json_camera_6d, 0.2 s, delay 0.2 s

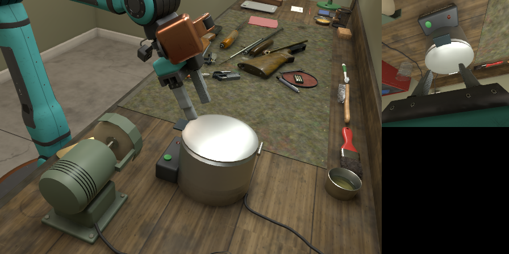R 15 -45 648, 39 85 37, 40 -51 76, 64. Camera 540, 9 -81 -58
{"arm": {"position": [0.015, -0.045, 0.648], "rotation": [-0.833, 0.149, 0.532, 0.395, -0.512, 0.763], "gripper": 0.064}}

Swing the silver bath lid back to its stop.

{"arm": {"position": [-0.051, -0.065, 0.676], "rotation": [-0.847, 0.177, 0.502, 0.352, -0.522, 0.777], "gripper": 0.064}}
